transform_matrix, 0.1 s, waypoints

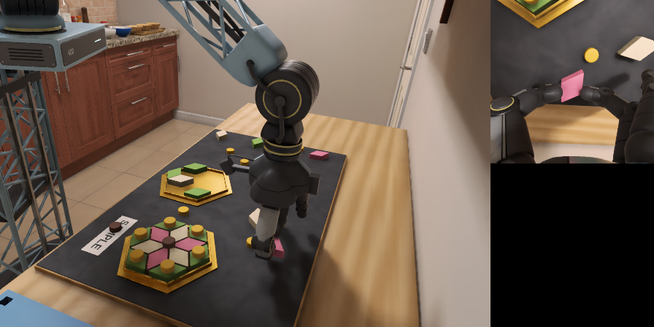R 692 -531 60, 1 0 -100, 37 93 0, 25, tips 0 -27 158, 30 112 167, 0 22 160, -30 111 167. Camera 610 -1038 478, 4 89 -46, 100 -2 5
matrix: -0.931 0.365 0.005 0.692 0.365 0.931 -0.002 -0.531 -0.005 0.000 -1.000 0.060; gripper: 0.025; thumb: 0.000 -0.027 0.158; index: 0.030 0.112 0.167; middle: 0.000 0.022 0.160; ring: -0.030 0.111 0.167

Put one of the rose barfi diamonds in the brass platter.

matrix: -0.933 0.361 -0.004 0.632 0.361 0.933 0.005 -0.434 0.006 0.003 -1.000 0.075; gripper: 0.011; thumb: 0.000 -0.024 0.157; index: 0.030 0.111 0.168; middle: 0.000 0.019 0.159; ring: -0.030 0.110 0.168
